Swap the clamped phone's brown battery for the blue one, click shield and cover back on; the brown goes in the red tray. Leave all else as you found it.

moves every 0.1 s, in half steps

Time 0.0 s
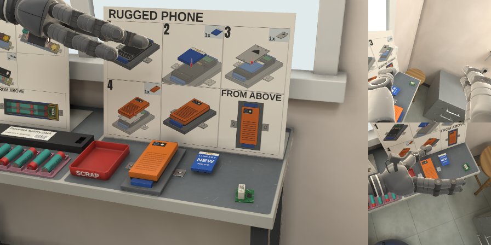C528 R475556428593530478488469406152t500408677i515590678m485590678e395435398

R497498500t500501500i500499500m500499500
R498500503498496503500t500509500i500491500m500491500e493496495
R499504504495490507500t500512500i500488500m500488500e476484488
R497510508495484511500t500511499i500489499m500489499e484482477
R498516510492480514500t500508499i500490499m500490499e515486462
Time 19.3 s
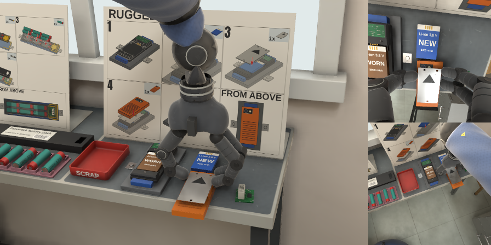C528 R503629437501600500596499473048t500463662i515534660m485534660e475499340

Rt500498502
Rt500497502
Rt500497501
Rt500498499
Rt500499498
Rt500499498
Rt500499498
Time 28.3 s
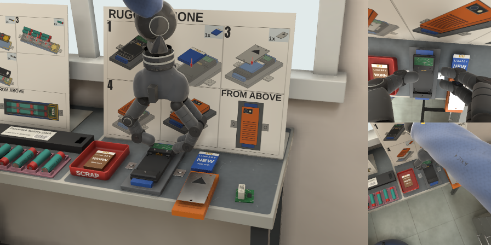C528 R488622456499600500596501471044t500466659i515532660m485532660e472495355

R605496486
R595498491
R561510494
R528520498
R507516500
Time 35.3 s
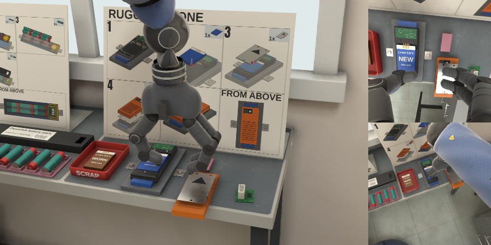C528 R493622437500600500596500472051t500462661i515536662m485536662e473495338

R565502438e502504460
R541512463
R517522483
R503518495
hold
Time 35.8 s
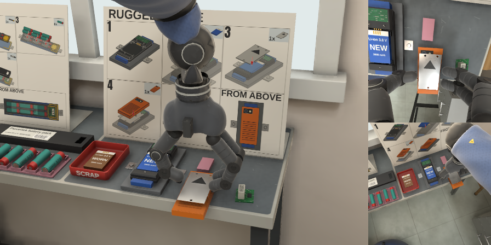C528 R501626430500600500596500473051t500462661i515536662m485536662e474497332

hold
hold
hold
R496502502
R496508502
R497512500
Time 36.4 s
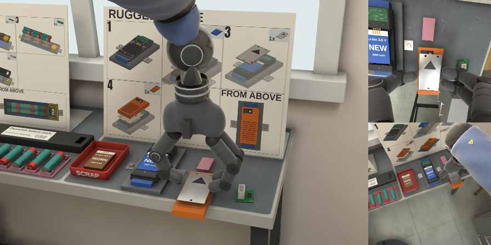C528 R501627430500600500596500473051t500462661i515536662m485536662e474497333

R497512500
R497508500
hold
hold
hold
Rt500506498i500495498m500495498
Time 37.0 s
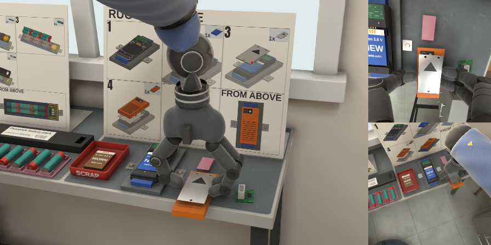C528 R501629430500600500596500473051t500463661i515536662m485536662e475498333

hold
hold
Rt500498500i500502500m500502500
Rt500499500i500501500m500501500
Rt500501500i500499500m500499500
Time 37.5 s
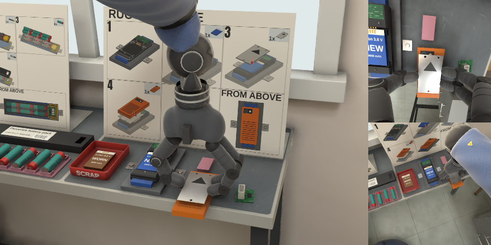C528 R501629430500600500596500473045t500465659i515533661m485533661e475498333

Rt500503498i500497498m500497498
Rm500498499
Rt500504498i500496499m500496499
Rt500504499
Rt500505499
Ri500496499m500496499
Rt500506498
R497494500
R497488500
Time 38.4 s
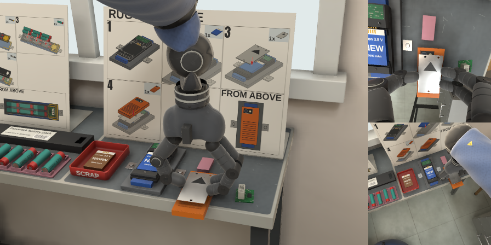C528 R501629430500600500596499473043t500466659i515532660m485532660e475498333

R496480502
R494468505
R480464518
R458470536500502500500
R439482552
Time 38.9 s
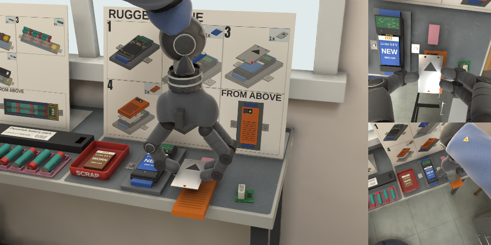C528 R497622434501600500596500472043t500466659i515532660m485532660e474495335

R429492563500502500500e496494554
R430498565500502500500e496496558
R434498559500502500500e496500554
R450502543
R470510525
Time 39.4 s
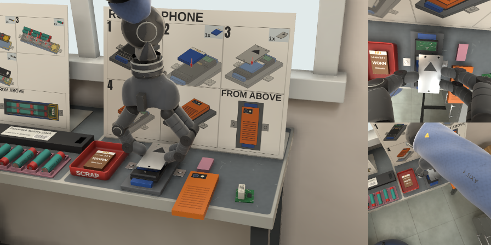C528 R480622449501600499596499471043t500466659i515532660m485532660e472493349

R488514511
hold
hold
hold
hold
R496498499
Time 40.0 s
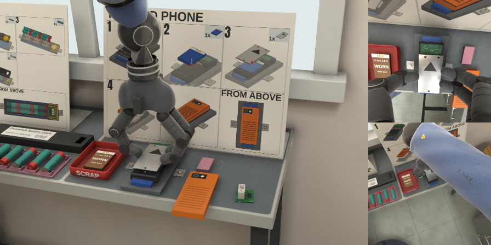C528 R479624450501600500596499471043t500466659i515532660m485532660e473495350

R494500501500502500500
hold
R497500500
R497502500
R497504500
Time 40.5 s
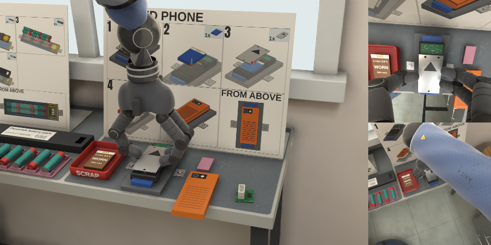C528 R479625450500600500595500470043t500466659i515532660m485532660e473495350

R497504500
R497504500
R497504500
R497508500
R497512500
R497516500
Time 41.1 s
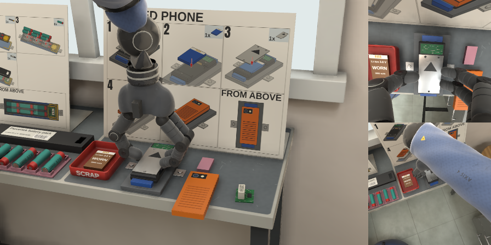C528 R479626450501600500595499470043t500467658i515533660m485533660e473496351

R497514500
hold
R497508500
R497502500
R497496500
R497492500
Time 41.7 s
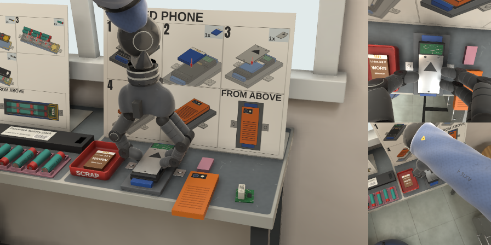C528 R479626450501600500595499470043t500467659i515532660m485532660e473496351

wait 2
Rt500504498i500496499m500496499
Rt500501500i500499500m500499500
R497494500t500499500i500501500m500501500
Rt500497500i500502500m500502500
Rt500496501i500504503m500504503
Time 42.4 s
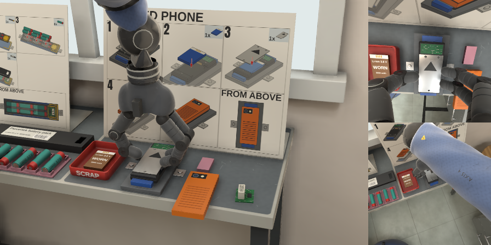C528 R479625450501600500595499470046t500465659i515534660m485534660e473496350

Rt500494506i500508510m500508510
Rt500494508i500506508m500506508
Ri500504505m500504505
R497496500
hold
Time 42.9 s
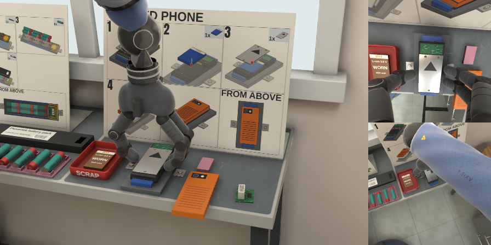C528 R479625450500600500595500470060t500458668i515541669m485541669e473496350

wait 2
Rt500499500
hold
R497496500
R497488500500498500500
R502480497
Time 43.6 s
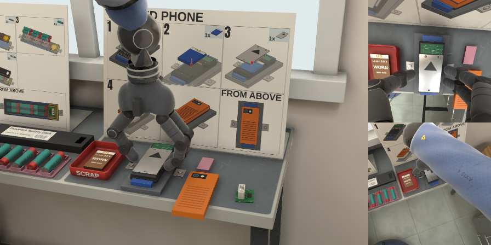C528 R479625450500600500595500470061t500458668i515541669m485541669e473495350

R519478479502498501500
R540482460
R560488439499498502500e504500446
R572494429e503502443
R574498430500498500500e504508442
